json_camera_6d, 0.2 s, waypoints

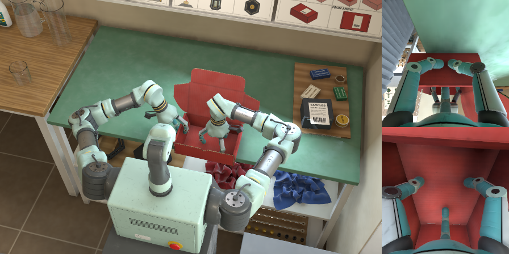R 106 68 1897, 1 62 79, -68 58 -45, 87, tips 0 -54 146, 42 24 145, -45 26 145. L -49 19 1906, 45 64 62, -20 -61 77, 19, tips 0 15 145, 12 -5 142, -21 -12 146. Base. Camera 1553, -1 -62 -79
{"right": {"position": [0.106, 0.068, 1.897], "rotation": [0.736, 0.529, -0.423, -0.677, 0.581, -0.451], "gripper": 0.087, "thumb": [0.000, -0.054, 0.146], "index": [0.042, 0.024, 0.145], "middle": [-0.045, 0.026, 0.145]}, "left": {"position": [-0.049, 0.019, 1.906], "rotation": [-0.873, 0.465, 0.146, -0.196, -0.609, 0.769], "gripper": 0.019, "thumb": [0.000, 0.015, 0.145], "index": [0.012, -0.005, 0.142], "middle": [-0.021, -0.012, 0.146]}, "base": [0.000, 0.000, 0.000]}

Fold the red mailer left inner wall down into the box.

{"right": {"position": [0.108, 0.079, 1.907], "rotation": [0.737, 0.526, -0.424, -0.676, 0.577, -0.458], "gripper": 0.098, "thumb": [0.000, -0.057, 0.146], "index": [0.049, 0.028, 0.147], "middle": [-0.049, 0.028, 0.146]}, "left": {"position": [-0.048, 0.019, 1.906], "rotation": [-0.873, 0.465, 0.148, -0.193, -0.608, 0.771], "gripper": 0.002, "thumb": [0.000, 0.003, 0.139], "index": [0.003, -0.002, 0.138], "middle": [-0.005, -0.003, 0.138]}, "base": [0.000, 0.000, 0.000]}
